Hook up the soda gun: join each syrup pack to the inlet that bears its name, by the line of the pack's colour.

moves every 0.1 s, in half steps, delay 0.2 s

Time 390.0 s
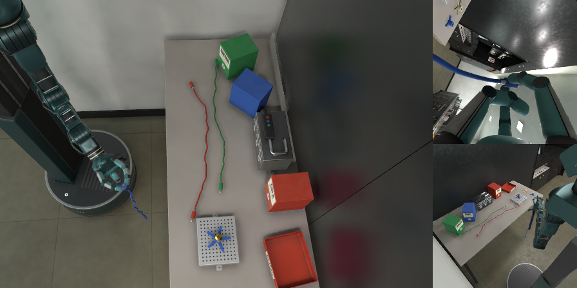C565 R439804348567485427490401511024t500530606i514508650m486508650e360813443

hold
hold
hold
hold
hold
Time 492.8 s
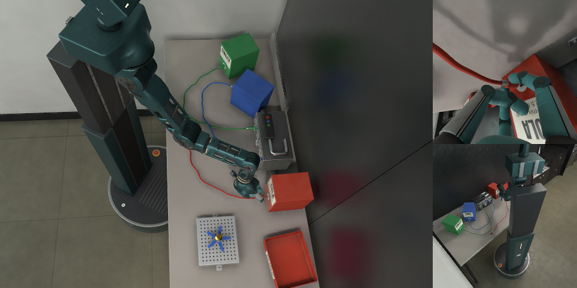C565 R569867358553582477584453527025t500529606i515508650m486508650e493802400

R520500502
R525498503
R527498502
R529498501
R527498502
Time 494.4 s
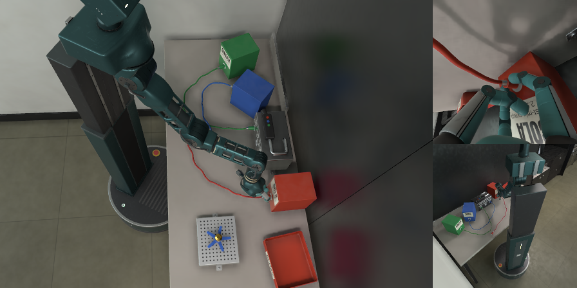C565 R575867359551583476585455527025t500529606i515508650m486508649e500797399

R520500502
R545500505
R568498508
R568498508
R551500507
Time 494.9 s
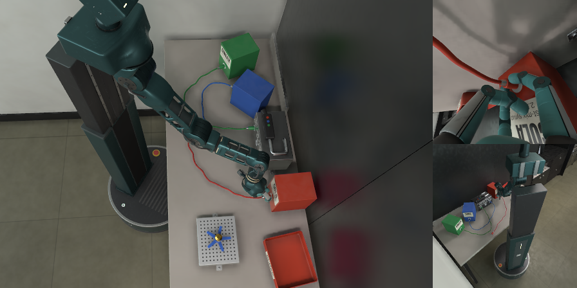C565 R577868359549584476586457527024t500529606i514508649m487508649e505794398

R530498505
hold
hold
hold
hold
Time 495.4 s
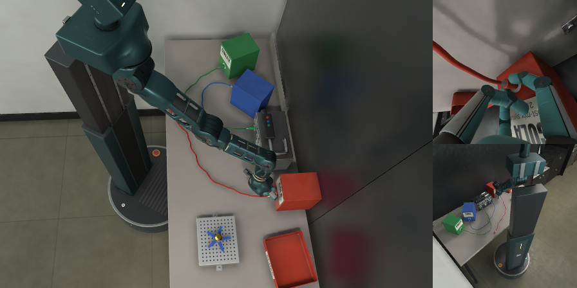C565 R583868360549584476586457527024t500529606i515508648m487508648e514785397

hold
hold
R519498499
R512498497
R506498498
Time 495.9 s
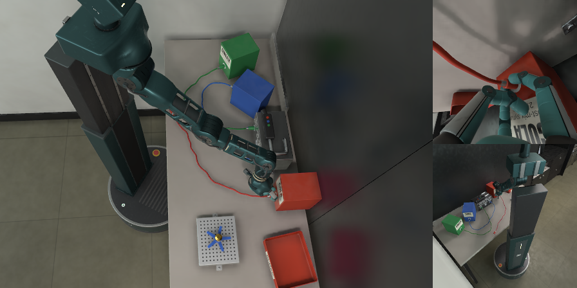C565 R583868360549584476586457527024t500529606i515508648m487508648e514785397

R499498498
hold
R500500500
R501500497
R501500497
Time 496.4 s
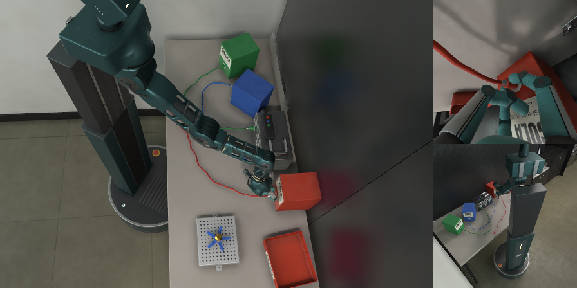C565 R582867360550583477586456528025t500529606i515509649m487508649e509790398

Ri500500498m499501498
Ri508505498m492505498
Rt500500499
Ri508505498m492505498
R499500503t500500501i507504502m492504503
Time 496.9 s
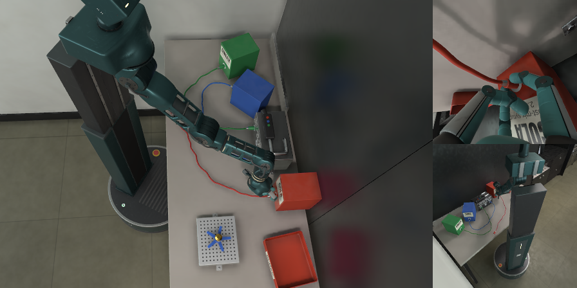C565 R582868359550583476586456528028t500529606i517510648m484509648e509790397

Rt500500501i502501504m496502504
Ri498499504m500500504
R500500500i498499503m501499503
hold
hold
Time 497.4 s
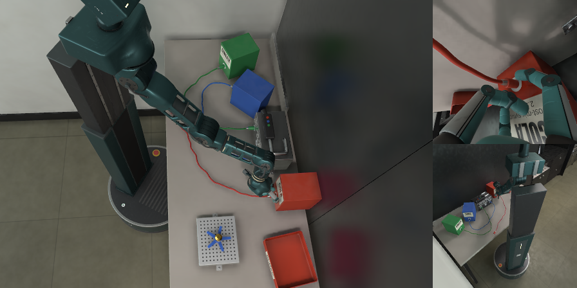C565 R582867359550583476586456528042t500529606i525515651m475514650e509790398

hold
R498494501
R493488503i499500500
R483482507501498502500
R473478513501492502500
R460476528503486501500
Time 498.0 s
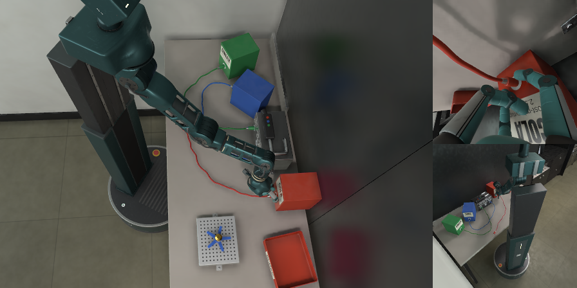C565 R582866359550583476585456528040t500529606i524514652m476514652e508791398

R446478542503480503500
R435488557507472506500
R430498566507466506500
R429504573507462506500
R429504575507460506500
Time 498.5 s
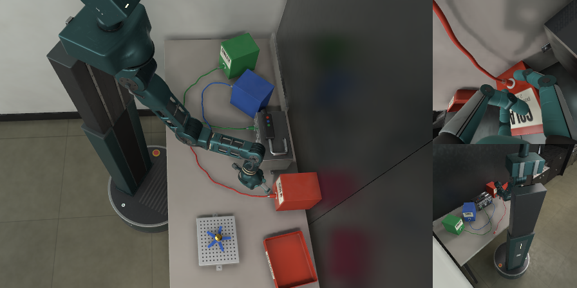C565 R570861368551585486582458539040t500529606i524514652m476514652e493803403

R429504573507462506500
R429504573508462508500
R429504573509462507500
R429504573509462505500
R429506575509462505500
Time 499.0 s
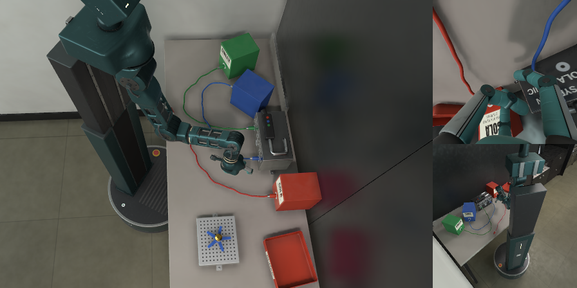C565 R551862389546588509567459562040t500529606i524514652m476514652e473811411

R429506575507462506500
R431504574508462508500
R429504573509462507500
R429504573509462507500
R429504575509462505500
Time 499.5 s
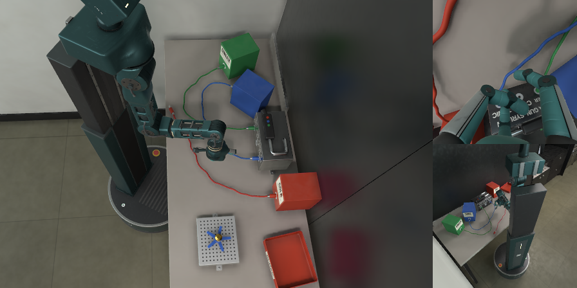C565 R532863409535589529544457579040t500529606i524514652m476514652e455813416

R429504575509462505500
R429504573509462505500
R430504572509462507500
R429506575509462507500
R429506573509462505500
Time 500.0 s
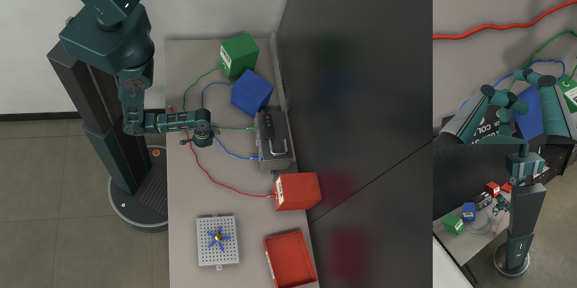C565 R512864429517588544517453587040t500529606i524514652m476514652e440812415

R429504573509462505500
R430504572510464504500
R430504572510464504500
R434504566510466504500
R441504561509468505500
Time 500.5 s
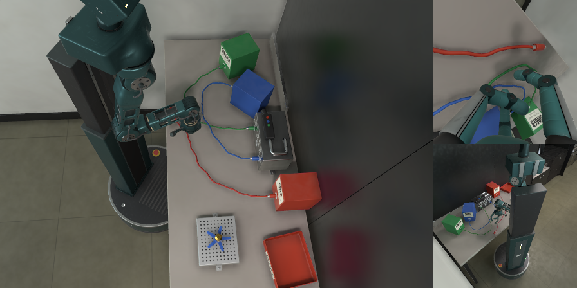C565 R493865449496585553490447584040t500529606i524514652m476514652e433810407

R452504550509474505500
R462502540506480504500
R474502526503486503500
R485500515503492501500
R494500507
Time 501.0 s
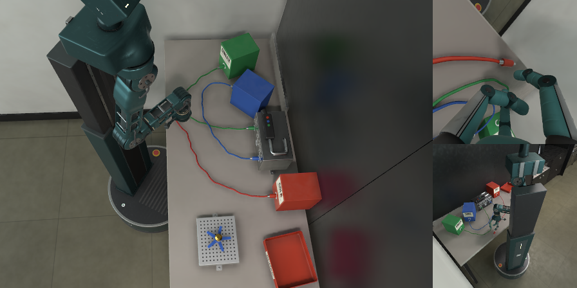C565 R478866464479581555471441575040t500529606i524514652m476514652e437810400

hold
hold
hold
R500500500
hold
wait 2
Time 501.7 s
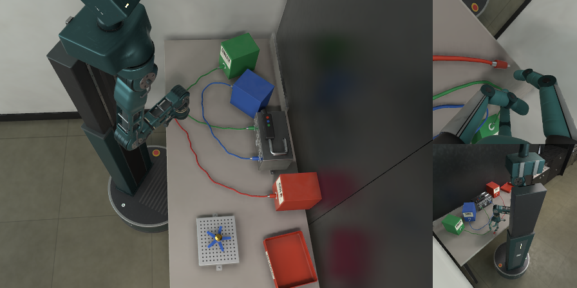C565 R476866466476580555468440573040t500529606i524514652m476514652e438810400

R498508494500496500500
R494518492500494500500
R493532488503494501500
R492538486503492501500
R494536490
R496530495
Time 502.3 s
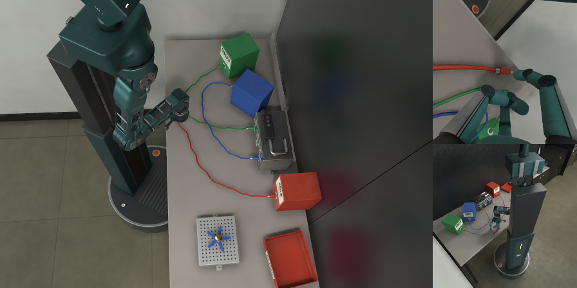C565 R474871464474579555466439571040t500529606i524514652m476514652e437810399

R499522498
R500514500
R500506500
R500502500
hold
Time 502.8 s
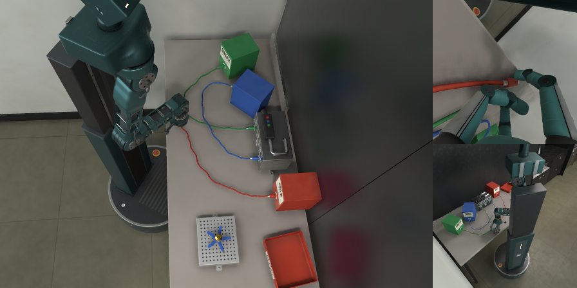C565 R473877463473579555464439571040t500529606i524514652m476514652e436809399

hold
Ri492495501m508495501
Ri483490493m516490493
Ri483490491m517490491
Ri483490490m517490490
Ri484490489m516490489
hold
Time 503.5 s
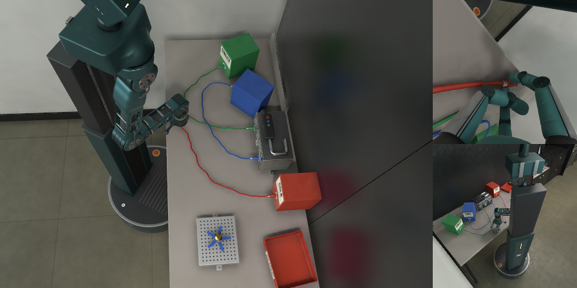C565 R474877463473579555464439571025t500529606i514508650m485509650e436809399

hold
hold
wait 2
R500494500
R502488499
R503478497500502500500
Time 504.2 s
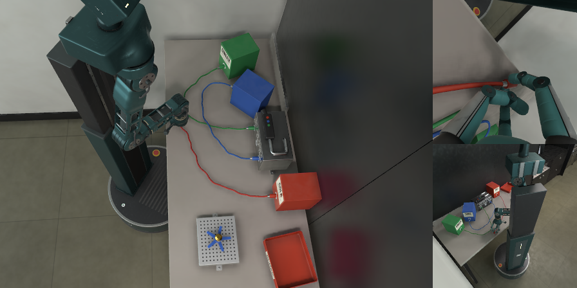C565 R474877463473579555464439571025t500529606i514508649m485508649e436809399

R507470495498504501500
R516464491498512501500
R526462485498518501500
R536468476498526501500
R544476471498532501500
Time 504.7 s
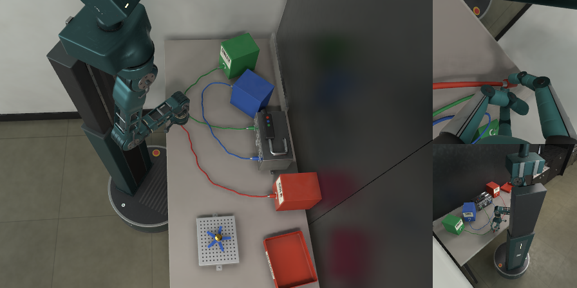C565 R475871462475580555468439573025t500529606i514508649m485508649e435809399

R550480468498536501500
R552482470498538501500
R552484470496538502500
R552486468496538500500
R550486468497536499500
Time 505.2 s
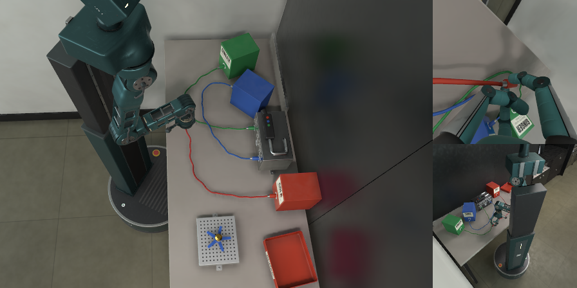C565 R487864455491580559490440580025t500529606i514508649m486508649e432809405

R550484468497536499500
R550486468497538499500
R550488468498538501500
R550490468500538500500
R552490468499538498500
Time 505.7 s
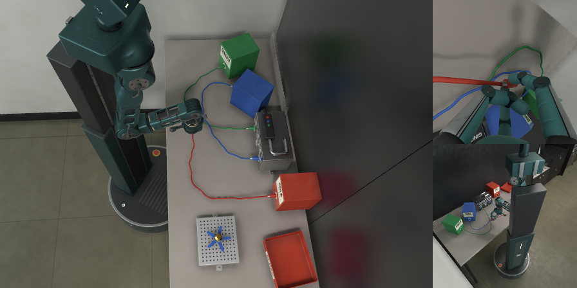C565 R501860446511582557518442580024t500529606i514508649m486508649e435811411

R550492468499538498500
R552494468499538498500
R552498468499538498500
R552500470499536498500
R553502471497536499500
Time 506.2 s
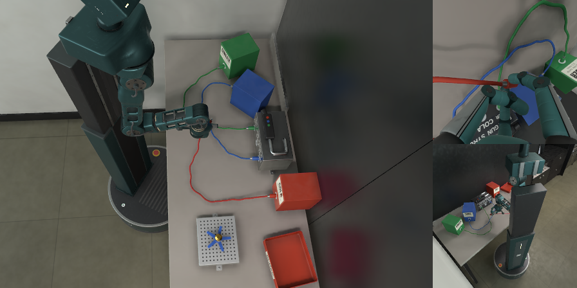C565 R515858437531581549544442568025t500529606i514508649m486508649e441812415

R555502471497538499500
R554502469500538500500
R554504469500538500500
R555504471500538500500
R555504471500538500500
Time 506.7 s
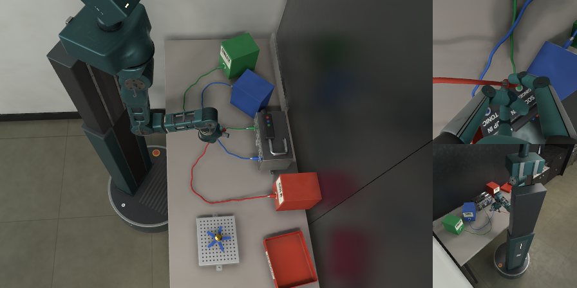C565 R530858429546581536564442550024t500529606i514508649m486508649e450813416

R555504471500538500500
R553502471498536501500
R550502475498534501500
R546502476501532502500
R539502479501526502500
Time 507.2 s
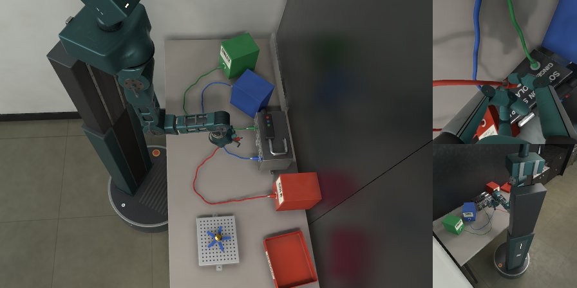C565 R545859420555581518577442526025t500529606i514508649m486508649e461813416

R530502483500520500500
R520502490500514500500
R513500495500508500500
R506500498500504500500
hold
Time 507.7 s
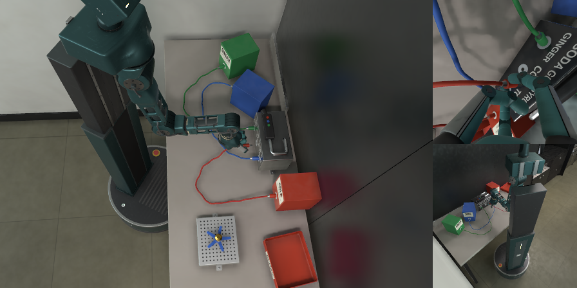C565 R554860415557582506581442508025t500529606i514508649m485508649e470811415

hold
hold
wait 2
R500504504
R503512512
R507522521499502498500
